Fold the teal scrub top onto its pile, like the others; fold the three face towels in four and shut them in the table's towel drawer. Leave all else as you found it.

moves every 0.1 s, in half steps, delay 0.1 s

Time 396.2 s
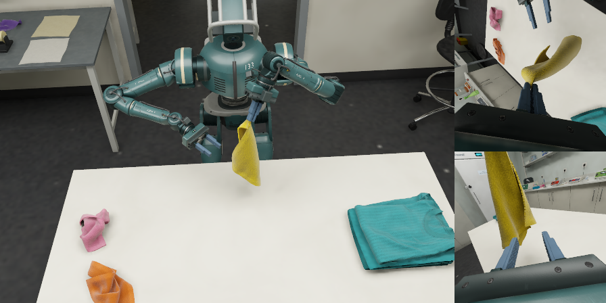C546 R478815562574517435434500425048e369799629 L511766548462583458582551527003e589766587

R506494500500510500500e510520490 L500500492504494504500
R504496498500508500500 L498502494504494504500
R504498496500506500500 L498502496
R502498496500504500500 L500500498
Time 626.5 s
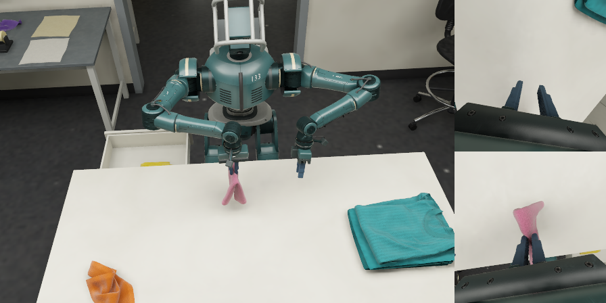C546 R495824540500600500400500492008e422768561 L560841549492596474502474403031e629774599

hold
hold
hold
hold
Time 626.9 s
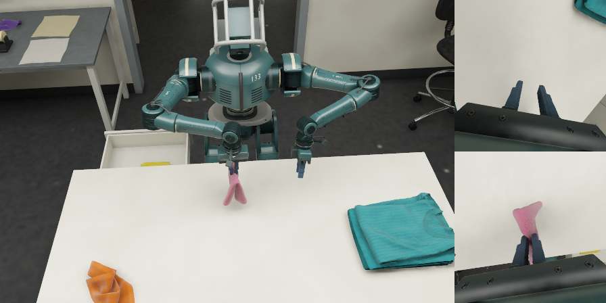C546 R495825540500600501400500492008e422768561 L560841549492596474502474403031e629774599

hold
hold
hold
hold
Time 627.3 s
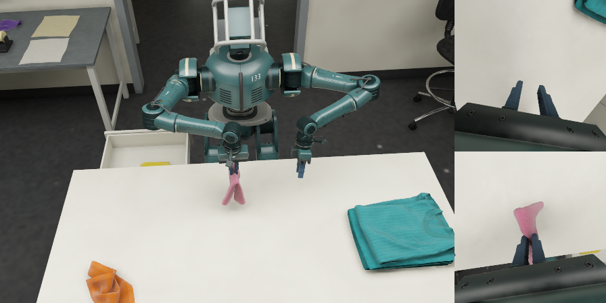C546 R495825540500600501400500492008e422768561 L560841549492596474502474403031e629774599

hold
hold
hold
hold
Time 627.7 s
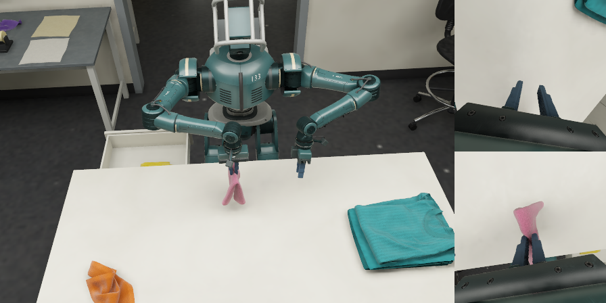C546 R495825540500600501400500492008e422768561 L560841549492596474502474403031e629774599

hold
hold
hold
hold
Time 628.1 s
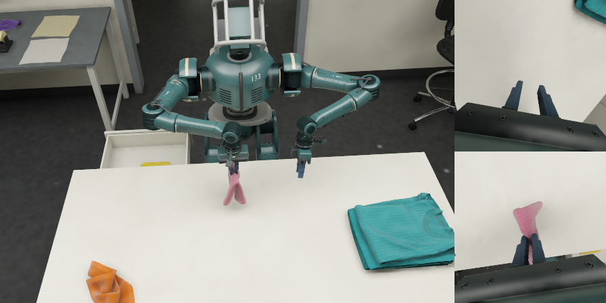C546 R495825540500600501400500492008e422768561 L560841549492596474502474403031e629774599

hold
hold
hold
hold
hold
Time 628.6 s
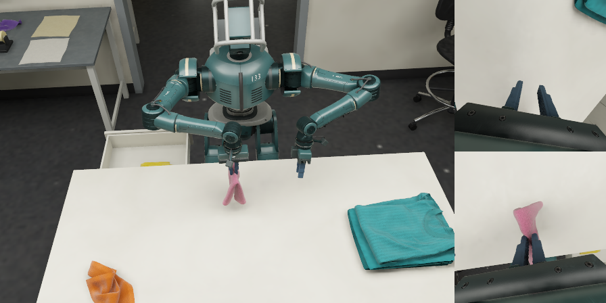C546 R495825540500600501400500492008e422768561 L560841549492596474502474403031e629774599

hold
hold
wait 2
R492498502
R482498504
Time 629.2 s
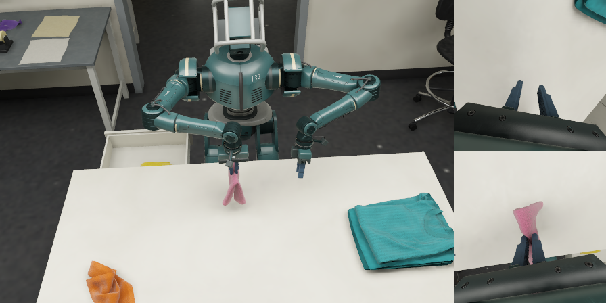C546 R495825540500600501400500492008e422768561 L560841549492596474502474403031e629774599

R474500505
R470500505500502500500
R466500507
R460500507
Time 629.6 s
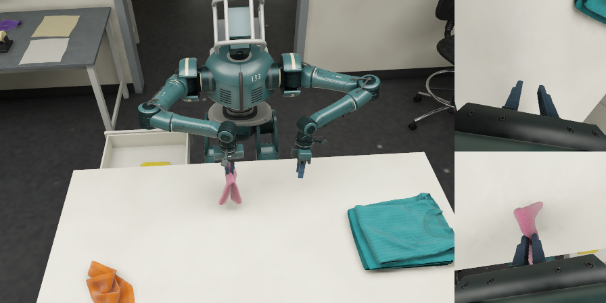C546 R490825541500600500400500493008e418768563 L560841549492596474502474403031e629774599

R452500509
R448500509e453494525
R446500511500502502500
R446500511
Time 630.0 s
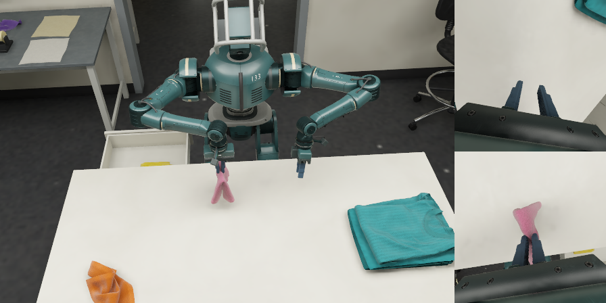C546 R480825543500600500400500493008e409768567 L560841549492596474502474403031e629774599

R444500511
R442500511
R444498511500502500500
R444498511
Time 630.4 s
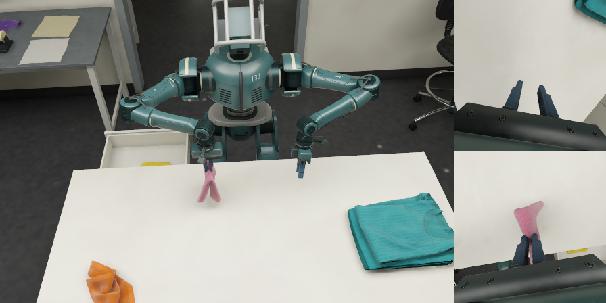C546 R468825545500600500400500494008e399769573 L560841549492596474502474403031e629774599

R444500511
R444500511
R444500511500502500500
R444500511
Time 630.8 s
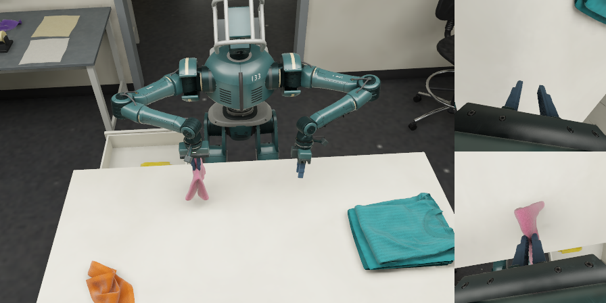C546 R457825547500600500400500495008e390770582 L560841549492596474502474403031e629774599

R444500511
R444500511
R444500511
R444500509500502500500
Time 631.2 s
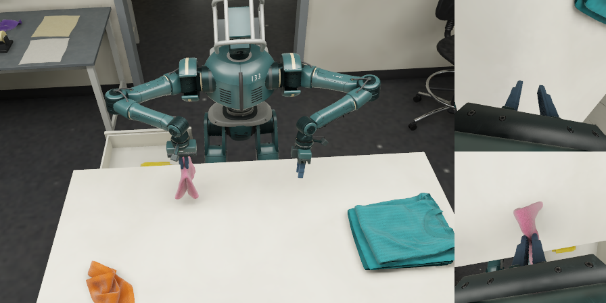C546 R445825549500600500400500496008e382772591 L560841549492596474502474403031e629774599

R444500509
R448500511500502502500
R452500511
R456498509
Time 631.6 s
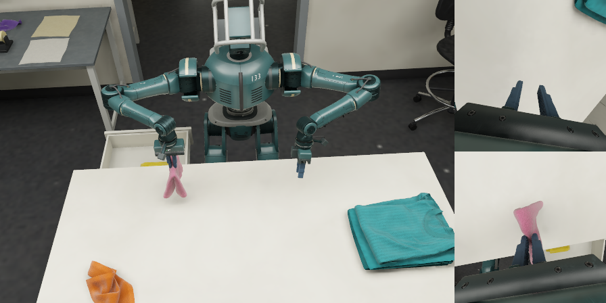C546 R433825551500600500400500497008e376775601 L560841549492596474502474403031e629774599

R462498507500502500500
R468500505
R474500503
R480500504
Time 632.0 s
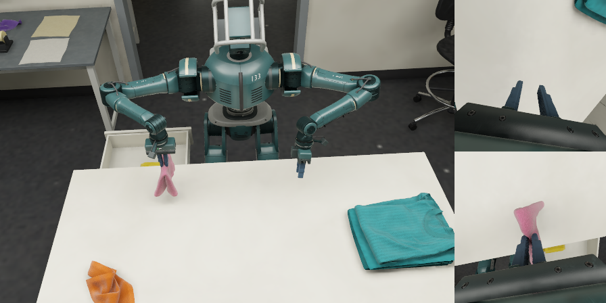C546 R425824553500600500400500498008e373776608 L560841549492596474502474403031e629774599

R488500502
hold
hold
hold
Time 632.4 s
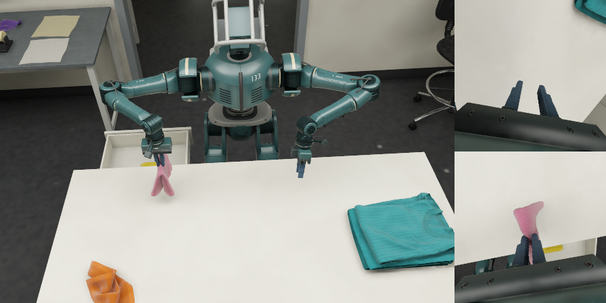C546 R422825553500600500400500498008e372777610 L560841549492596474502474403031e629774599

hold
hold
hold
B495500500
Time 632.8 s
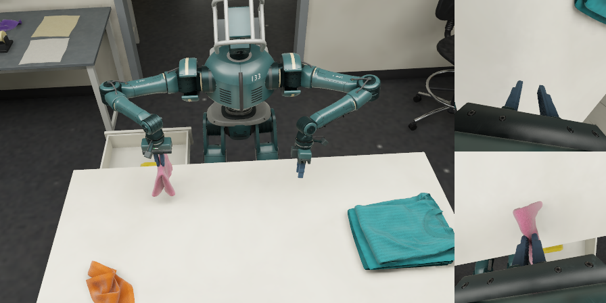C546 R422825553500600500400500498008e372777610 L560841549492596474502474403031e629774599

B486499500
B473499500
B461499500
B451499500
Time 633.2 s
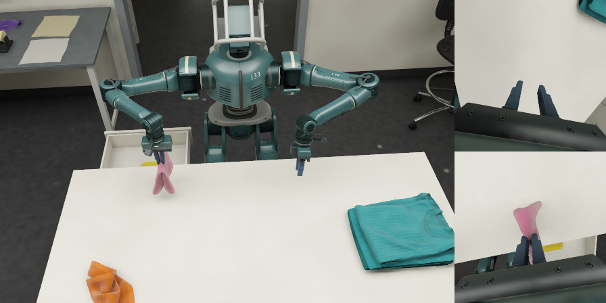C546 R422825558500600500400500498008e372777615 L560841554492596474502474403031e628774604

B443498500
B438497500
B434497500
B432498501
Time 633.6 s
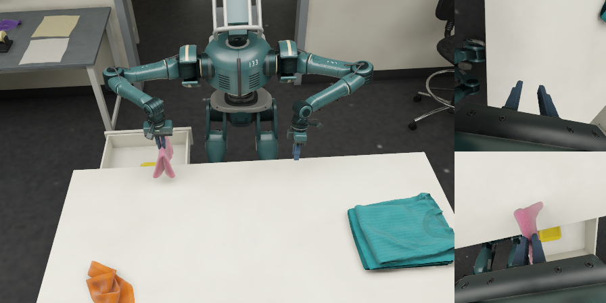C546 R420825581500600500400500498008e371777638 L558841577492596474502474403031e627774627

B433498501
B437498500
B443498500
B451498500
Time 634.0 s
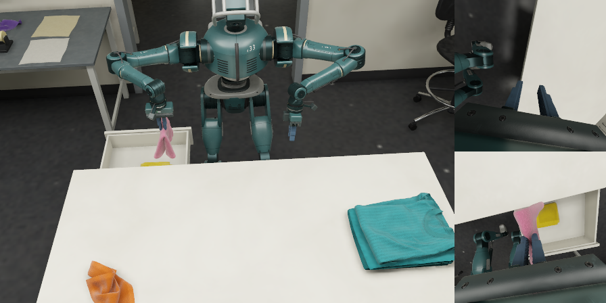C546 R419824610500600500400500498008e369777666 L557841606492596474502474403031e626774656

B461498500
B471499500
B483500500
hold
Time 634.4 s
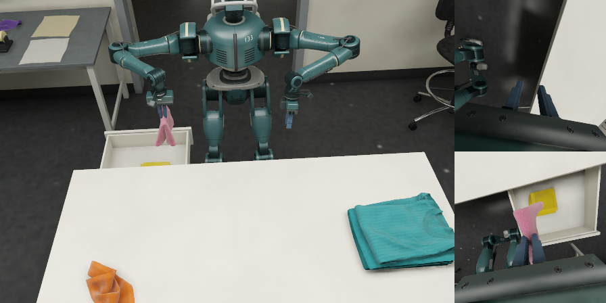C546 R418824627500600499400500498008e368777684 L556841623492596474502474404031e625774673

hold
hold
hold
hold
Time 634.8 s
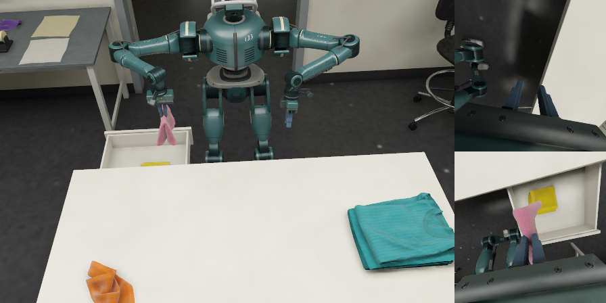C546 R418825628500600500400500498008e368777685 L556841624492596474502474403031e625774675

hold
hold
hold
hold
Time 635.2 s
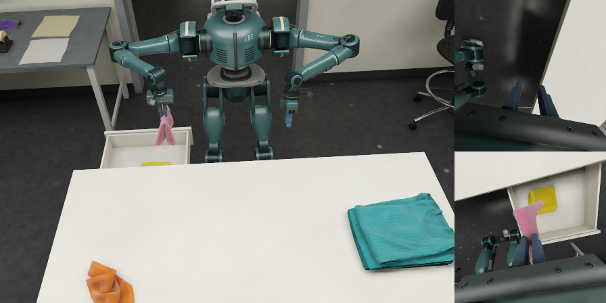C546 R418825628500600500400500498008e368777685 L556841624492596474502474403031e625774675

hold
hold
E498500
E482504
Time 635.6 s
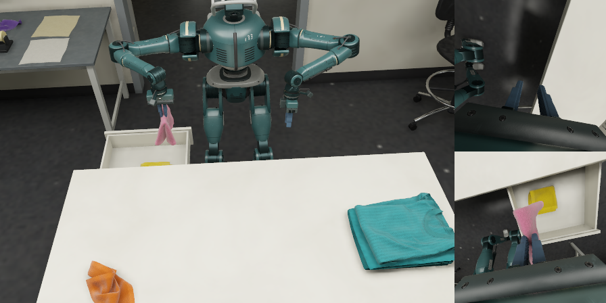C546 R418825628500600500400500498008e368777685 L556841624492596474502474403031e625774675

E453510
E418516
E392521
E381524
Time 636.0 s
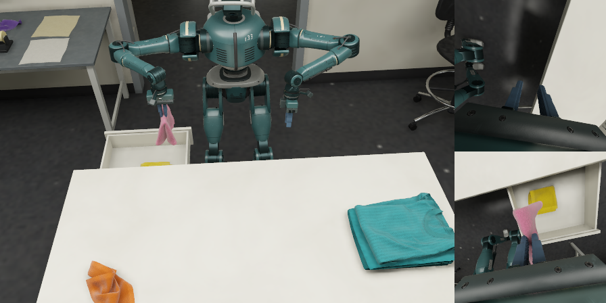C546 R418825628500600500400500498008e368777685 L556841624492596474502474403031e625774675

E389522
E415517
hold
hold
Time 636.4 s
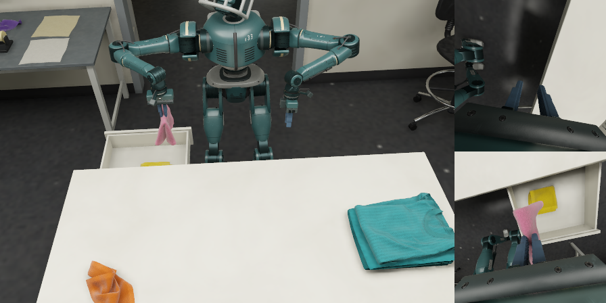C546 R418825628500600500400500498008e368777685 L556841624492596474502474403031e625774675

hold
hold
hold
hold
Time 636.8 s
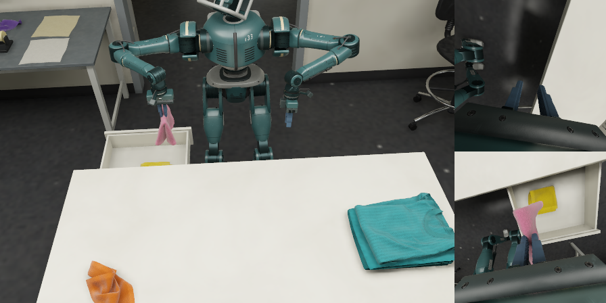C546 R418825628500600500400500498008e368777685 L556841624492596474502474403031e625774675

hold
hold
hold
hold
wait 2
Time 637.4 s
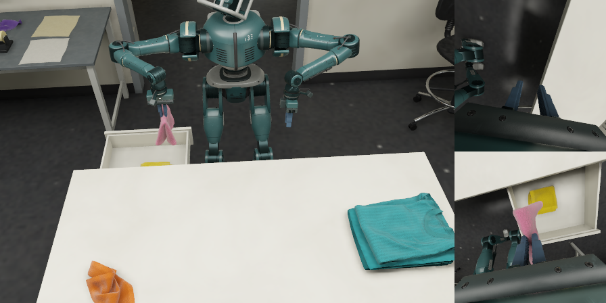C546 R418825628500600500400500498008e368777685 L556841624492596474502474403031e625774675

hold
hold
hold
hold
hold
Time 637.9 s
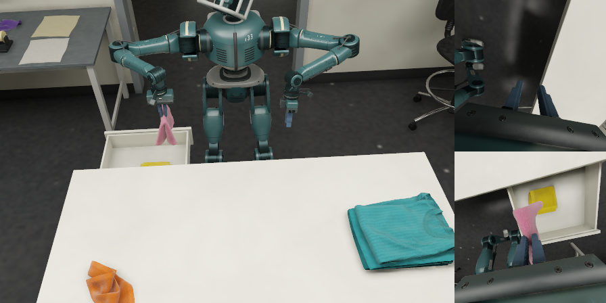C546 R418825628500600500400500498008e368777685 L556841624492596474502474403031e625774675

hold
R496502501
R490506503
R487508506
R487510506
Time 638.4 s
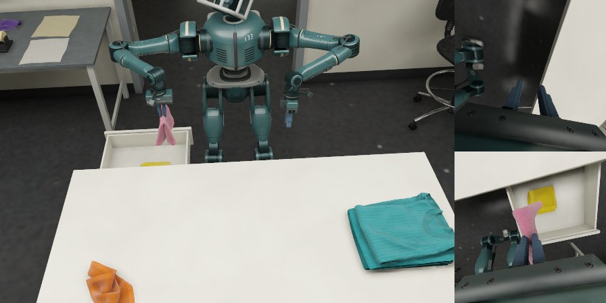C546 R416825629500600500400500498008e368777686 L556841624492596474502474403031e625774675

R484510505
R482510507
R481512508
R478514508
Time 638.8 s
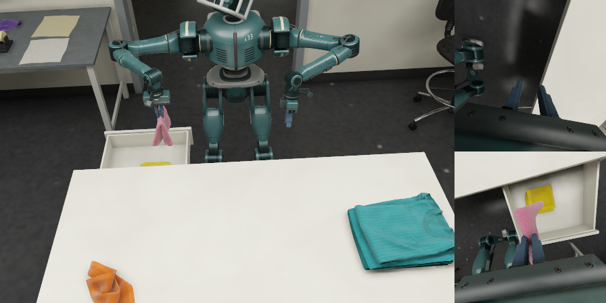C546 R413827630500600500400500498008e367778689 L556841624492596474502474403031e625774675

R475516507
R473516508
R472516510
R470518511
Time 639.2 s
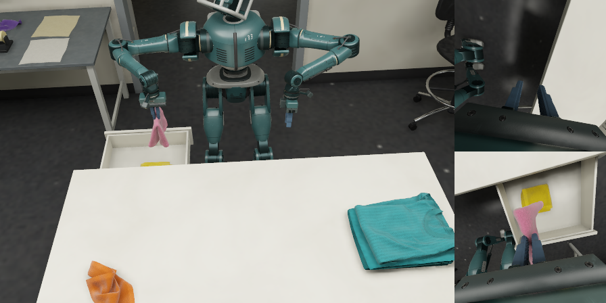C546 R408831632500600500400500498008e366779694 L556841624492596474502474403031e625774675

R469520512
R466520512
R463520512
R463522512
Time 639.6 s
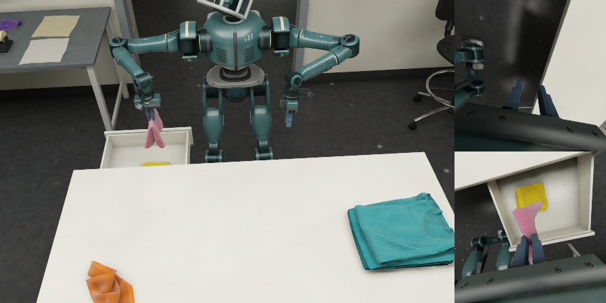C546 R401835634500600500400500498008e365781700 L556841624492596474502474403031e625774675

R463524514
R463524514
R462522513
R462522513
